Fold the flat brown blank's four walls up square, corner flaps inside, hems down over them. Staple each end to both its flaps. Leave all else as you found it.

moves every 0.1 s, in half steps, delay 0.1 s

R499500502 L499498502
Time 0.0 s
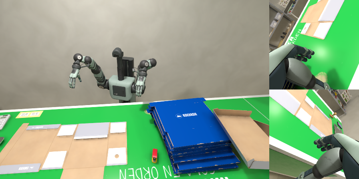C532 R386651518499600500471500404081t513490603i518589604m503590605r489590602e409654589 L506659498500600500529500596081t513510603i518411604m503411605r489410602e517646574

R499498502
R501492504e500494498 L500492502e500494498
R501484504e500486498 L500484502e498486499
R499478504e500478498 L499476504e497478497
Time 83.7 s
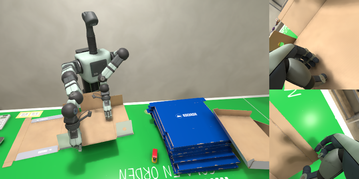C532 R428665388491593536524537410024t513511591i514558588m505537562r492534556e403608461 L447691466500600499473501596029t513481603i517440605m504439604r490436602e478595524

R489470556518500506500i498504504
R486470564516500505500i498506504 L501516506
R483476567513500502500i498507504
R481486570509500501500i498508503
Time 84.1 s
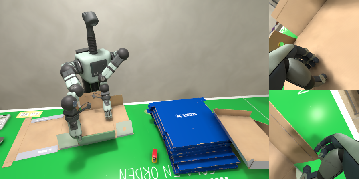C532 R426658398488588545522547415025t513511591i514560590m505537562r492534556e400598463 L447691466500600499473501596029t513481603i517440605m504440604r490436602e478596524

R480496572i498508502
R481508570502500501500i498509502
R482518566499500502500i498510502e427478501
R491514540i499506500
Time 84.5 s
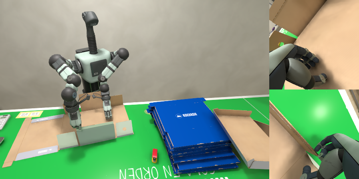C532 R422656413487587548522549416027t513511591i513565592m505537562r492534556e386585466 L447691466500600499473501596029t513481603i517440605m504439604r490436602e478596524

R498502513500500500500i500499498
hold
hold
Ri500499500
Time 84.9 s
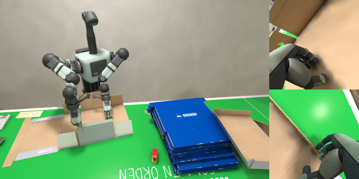C532 R420658418487587547522549416029t513511591i513569592m505537562r492534556e379584466 L447691466500600499473501596029t513481603i517440605m504440604r490436602e478596524

Ri500499500
hold
R500500500
hold
R502500501
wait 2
R492514529494500498500
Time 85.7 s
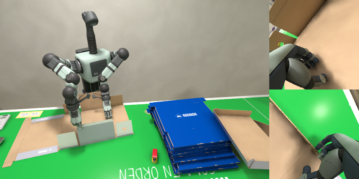C532 R420658418487587547522549416029t513511591i513568591m505537562r492534556e379584466 L447691466500600499473501596029t513481603i517440605m504440604r490436602e478596524

R483528557490500497500
R482538569485500497500 L500514507
R483552567482500497500
R487570555482500494500
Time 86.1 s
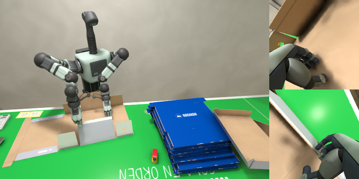C532 R417665429489592539523540412029t513511591i513568591m505537562r492534556e367583467 L447691466500600499473501596029t513481603i517440605m504440604r490436602e478596524

R489580542484500495500
R493580530485500497500 L501516506
R495564521485500497500
R495510516485500497500
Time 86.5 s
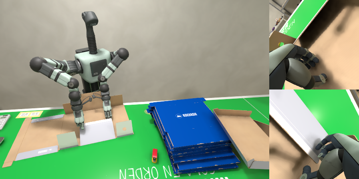C532 R415682437492596527525528407029t513511591i513568591m505537562r492534556e361589465 L447691466500600499473501596029t513481603i517440605m504440604r490436602e478596524

R498454516486500495500
R498428516486500495500
R498424513485500497500e473472527 L501514508
R499420512482500497500
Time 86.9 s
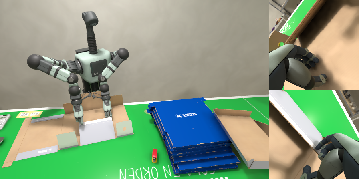C532 R414673440496599516525517405029t513511591i513568591m505537562r492534556e356586468 L447691466500600499473501596029t513481603i517440605m504440604r490436602e478596524

R499416512484500495500
R501412513484500495500 L501516506
R499418512485500497500
R500452507491500499500
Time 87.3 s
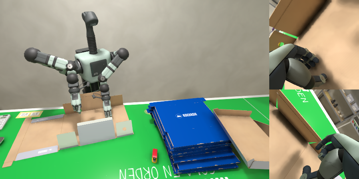C532 R414652442500600501526502403029t513511591i513568591m505537562r492534556e349577477 L447691466500600499473501596029t513481603i517440605m504440604r490436602e478596524

R502484501
hold
hold
hold
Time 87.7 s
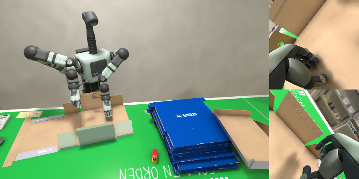C532 R414650442500600500526500403029t513511591i513568591m505537562r492534556e349576478 L447691466500600499473501596029t513481603i517440605m504440604r490436602e478596524

hold
hold
hold
hold
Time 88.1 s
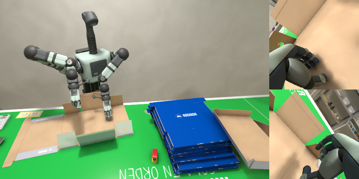C532 R414650442500600500526501403029t513511591i513568591m505537562r492534556e349576478 L447691466500600499473501596029t513481603i517440605m504440604r490436602e478596524

hold
hold
hold
hold
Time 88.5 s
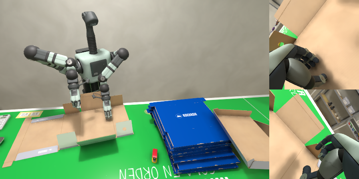C532 R414650442500600500526501403029t513511591i513568591m505537562r492534556e349576478 L447691466500600499473501596029t513481603i517440605m504440604r490436602e478596524

hold
hold
hold
hold
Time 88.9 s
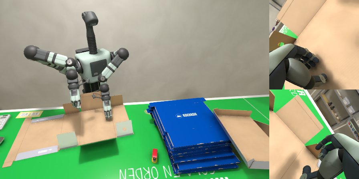C532 R414650442500600500526501403029t513511591i513568591m505537562r492534556e349576478 L447691466500600499473501596029t513481603i517440605m504440604r490436602e478596524

hold
hold
hold
hold
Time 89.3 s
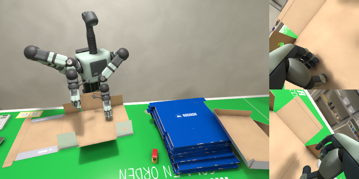C532 R414650442500600500526501403029t513511591i513568591m505537562r492534556e349576478 L447691466500600499473501596029t513481603i517440605m504440604r490436602e478596524

hold
hold
hold
Rt500499503i500502504m500500503r500500501
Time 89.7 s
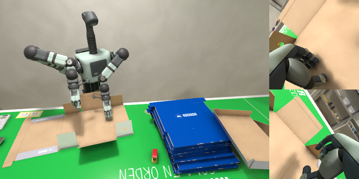C532 R414650442500600500526501403029t513511591i513568591m505537562r492534556e349576478 L447691466500600499473501596029t513481603i517440605m504440604r490436602e478596524

Rt502493510i501509511m499502518r500499511
Rt500486512i502516512m499519535r499507531
Rt499482509i503515508m499546537r498537544
Rt499486503i504511502m499545523r498551534
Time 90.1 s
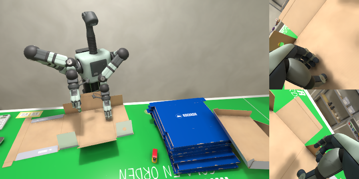C532 R414650442500600500526501403060t514497603i515585604m504555598r491542589e349576478 L447691466500600499473501596029t513481603i517440605m504440604r490436602e478596524

Rt499493500i502504500m499530507r499543514
Rt499497499i502501500m500516500r500525500
Rr500512498
hold
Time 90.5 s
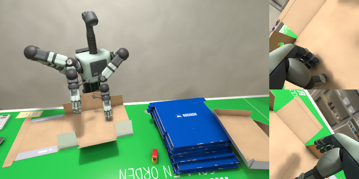C532 R414650442500600500526501403081t513490603i517589604m503587606r490586603e349576478 L447691466500600499473501596029t513481603i517440605m504440604r490436602e478596524

Rt500501501m500501500r500501500 L501514508
R510500480502500501500t500509502i500497501m500496500r500495500
R526498444503500502500t500512501i500493501m500492500r500492500
R537498423506500502500t500514501i500490501m500490500r500490500 L501514506
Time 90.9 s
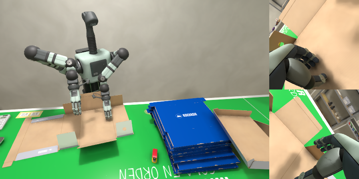C532 R416650436499600502526502403076t512497605i518585605m504586605r490585602e352576477 L447691466500600499473501596029t513481603i517439605m504439605r490436602e478596524

R537498418506500502500t500511500i500490500m500489500r500490500 L501516506
R535498419506500502500t500504500i500490500m500489500r500489500e550514472
R535496419504500501500t500503500i500496500m500495500r500495500
R536496420504500501500t500502500i500496500m500495500r500496500
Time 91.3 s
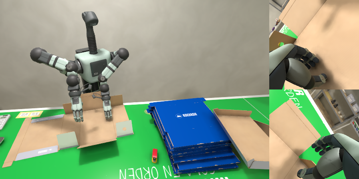C532 R423650420498600507525507404055t513506605i518574606m504574605r490573602e361578472 L447691466500600499473501596029t513481603i517440605m504440604r490436602e478596524

R536498420506500502500t500505500i500499500m500499500
R531504424507500500500t501515499i500493500m500497500
R526512427509500501500t500499500i500498500m500499500
R519518430510500503500t500496500
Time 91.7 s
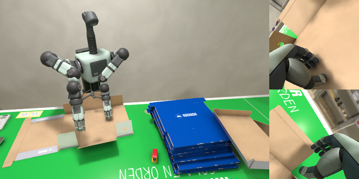C532 R431650401496599514525515404042t513515604i518569606m504571605r490571602e381584466 L447691466500600499473501596029t513481603i517440605m504440604r490436602e478596524

R518520431512500504500
R518530441509500501500
R515550459
R505560479
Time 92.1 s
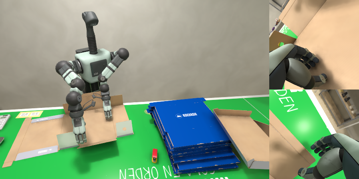C532 R434656389494598521525522406049t513509605i518570606m504571605r490571602e396594463 L447691466500600499473501596029t513481603i517440605m504440604r490436602e478596524

R497562498 L500514507
R494544515
R493514527
R491486536
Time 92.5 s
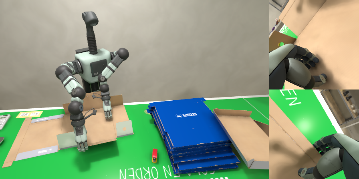C532 R434668389494598521525521406049t513509605i518570606m504571605r490571602e395600461 L447691466500600499473501596029t513481603i517440605m504440604r490436602e478596524

R490472545
R488470551497500500500
R485474554496500499500
R487486552491500499500e451464513
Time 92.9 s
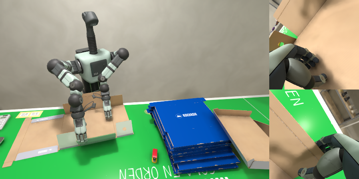C532 R431662399495598518525519405049t513509605i518570606m504571605r490571602e385591462 L447691466500600499473501596029t513481603i517440605m504440604r490436602e478596524

R487502548490500497500e455476511
R489512546488500496500
R489518546487500498500 L502516507
R485520561485500497500
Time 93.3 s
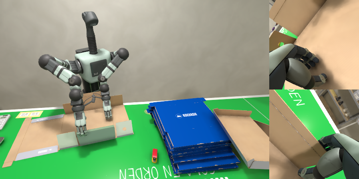C532 R428663409497600510526510404049t513508605i518570606m504571605r490571602e374585465 L447691466500600499473501596029t513481603i517440605m504440604r490436602e478596524

R480520582485500497500
R477528590490500497500
R477542585496500499500
R483556571
